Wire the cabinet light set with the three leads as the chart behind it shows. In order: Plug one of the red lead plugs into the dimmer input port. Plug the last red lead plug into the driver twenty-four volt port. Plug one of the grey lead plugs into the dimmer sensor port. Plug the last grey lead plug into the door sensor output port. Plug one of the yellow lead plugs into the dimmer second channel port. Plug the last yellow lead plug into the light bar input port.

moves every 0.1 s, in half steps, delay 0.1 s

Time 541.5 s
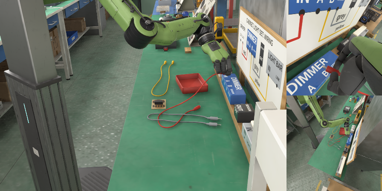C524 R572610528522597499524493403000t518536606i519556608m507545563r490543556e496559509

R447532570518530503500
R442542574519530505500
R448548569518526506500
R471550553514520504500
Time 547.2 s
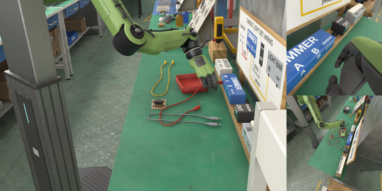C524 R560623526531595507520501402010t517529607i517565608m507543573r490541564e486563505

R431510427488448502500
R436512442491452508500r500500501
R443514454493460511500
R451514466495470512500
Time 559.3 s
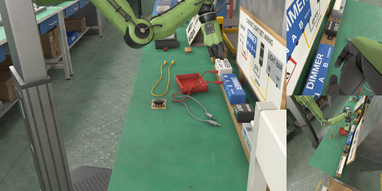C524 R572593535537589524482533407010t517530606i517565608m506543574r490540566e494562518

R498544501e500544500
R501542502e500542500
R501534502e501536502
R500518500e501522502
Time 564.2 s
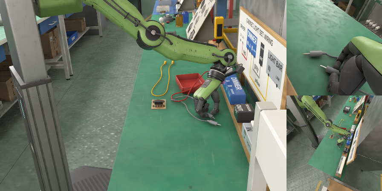C524 R552637497508597478411497455002t517534607i518558609m506543574r490540566e504565520

Rt502516490i503485489m500500497r500500497
Rt503518489i504484489m500500497
Rt502518490i504482489m500500497r500500497
R500496500m500500497r500500497
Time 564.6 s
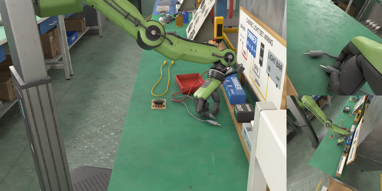C524 R553637497508597478411497455000t518535605i519556607m506544571r490540563e504565520

R500478500499506506500m500500497
R506460501499510508500t502518489i504482488m500500497r500500497
R515462506503494503500
R519474510506472495500m500500497r500501497
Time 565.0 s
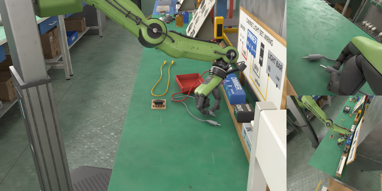C524 R553633497504597477409494458000t518535606i519556608m506544568r490540560e506563520

R513488515509456489500
R507492520511448488500m500500497r500501498
R499494524509444489500
R495492528508444488500
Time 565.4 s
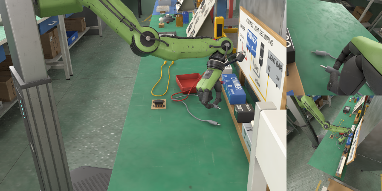C524 R557629501516598486425502434000t518536606i519556608m506544565r490541557e497570514

R490490529507444489500m500501499r500501499
R487488529507446489500
R487488529505448491500
R489488530505450493500
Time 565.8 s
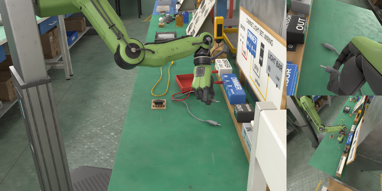C524 R555627507526596500459511410000t518536606i519556608m506544563r490542556e484577505

R501498526503458495500
R513508518503470495500
R522516510505482496500
R521518503
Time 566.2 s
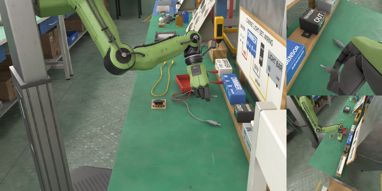C524 R555626513529595512489515402000t518536606i519556608m506545563r490542556e477579500

R514512501
hold
hold
hold
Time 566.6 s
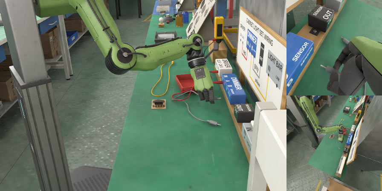C524 R558628513529595514492517402000t518536606i519556608m506545563r490542556e478579501

R512500498500500503500
R522498498498498507500
R524498498499498508500
R520498499498498507500
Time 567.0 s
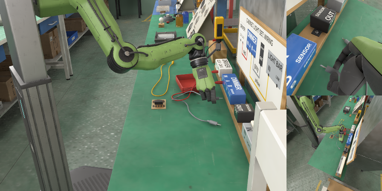C524 R560628513527595514493516402000t518536606i519556608m506545563r490542556e481578503

R514496498
R509498498500500500500
R509498498500500500500
R509500498
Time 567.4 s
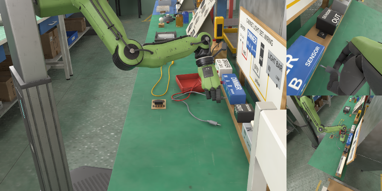C524 R564628513524596514493516402000t518536606i519556608m506545563r490542556e484577505

R508500501
R507500502
R506500501
R507500499500500500500
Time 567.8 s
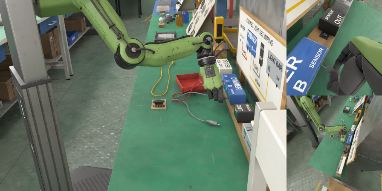C524 R565628512523596514493516402000t518536606i519556608m506545563r490542556e486576506

hold
R503498500
hold
hold
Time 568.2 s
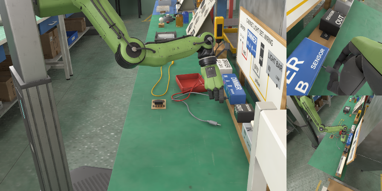C524 R566628512523596514493516402000t518536606i519556608m506545563r490542556e486576506

R508500501502500499500
R517500502
R523498502
R524498504503500500500
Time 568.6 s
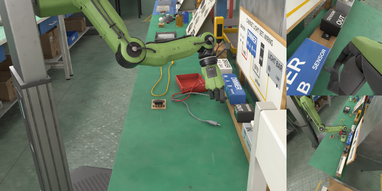C524 R567628512523596515493517402000t518536606i519556608m506545563r490542556e487576507

R528498503
R531498503503498497500
R524498504
hold
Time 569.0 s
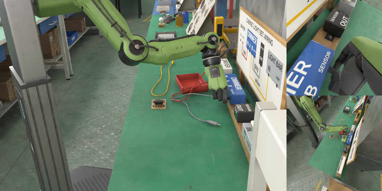C524 R569628512523596516492518402000t515536605i518556608m506545563r490542556e490575509

R519498505
hold
R517498504
R505498503500498500500
R494498499497498500500
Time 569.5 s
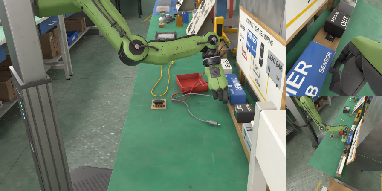C524 R569628512523596516492518402000t515536605i518557608m506545563r490542556e490575509

R493498498
R497498500
R508498501
R517498502503500500500t502514492i503486490r500501500
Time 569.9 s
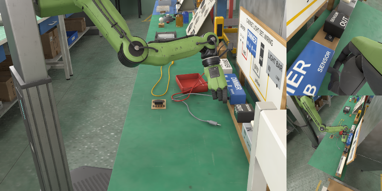C524 R569628512523596515493517402000t516536605i519556608m506545563r490542556e488575507

R510498502502500499500t501505498i501495498r500501500
R501496502500500500500t501499500i500501500r500499500
R496494498498500501500t502497500i500502500r500499500
R492488496497502503500t501496500i500503500
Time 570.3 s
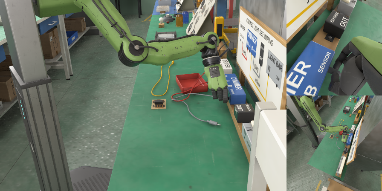C524 R569628512523596515493517402001t516535606i518558609m506545563r490543556e489575508

R486480493495504504500t501496500i500503499
R480474485494508505500t500495501i499507499m500499505r500499504
R464478463490520503500i499505499m500500506r500499505
R446486438484534503500m500501507r500500507
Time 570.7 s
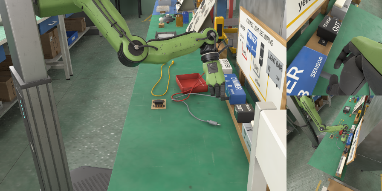C524 R566623509522597510487513402009t517530606i518563608m506544565r490541558e489575506

R438500429481540503500t501500500m500500506r500499506
R440510431482538500500m500499505r500499505
R447516440484532500500
R456516451486526499500m500500502
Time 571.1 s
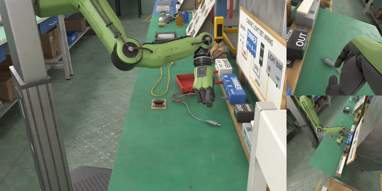C524 R553624494522597491460500408010t517529606i517565608m506543573r490540565e484574499

R468512464490518501500
R477508475493512501500
R488504486
hold
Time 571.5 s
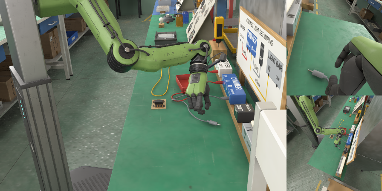C524 R547627487520596482449494414011t517529606i517565608m506544574r490540566e481574495

R500498500500500500500
hold
R502502499
R510510494502498499500
R521520488503498497500
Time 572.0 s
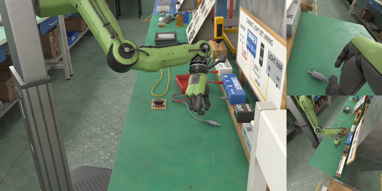C524 R547627486520596482449494414011t517529606i517565608m506544574r490540566e481574495

R524530485505496496500
R521536488506496498500
R512532493
R505524496503500497500t500504500i500496500
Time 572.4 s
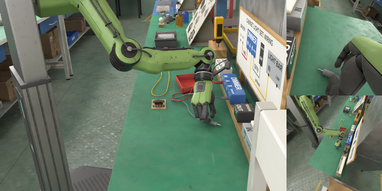C524 R552634483522596485451498413011t517529606i517565608m506544574r490540566e483574497

R500516500t500505500i501495500
R498510501502500499500
Ri501495500
Ri500495500
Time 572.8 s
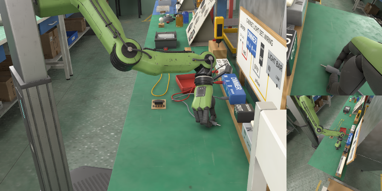C524 R552637483523596487451500413004t517533606i518561608m506544574r490540566e483575498

R500500500t500501500i500497500
Rt500501498i500497498
Rt501509495i502491494m500500497r500500498
Rt502516490i503485489r500500497
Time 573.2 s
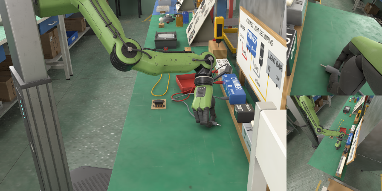C524 R552637483523596487451500413002t517534606i518558608m506544574r490540566e483575498

Rt502517490i503484489m500500497
Rt502518490i503483490m500500497r500500497
Rt503517491m500500497r500500497
Rm500500497
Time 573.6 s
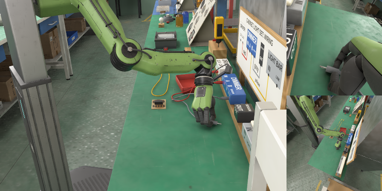C524 R552637483523596487451500413000t517536605i520556607m506544570r490540562e483575498

R500490500m500500497r500501497
R500472497496500501500
R499458493493494501500t503518490m500500497r500501497
R496452485492478499500
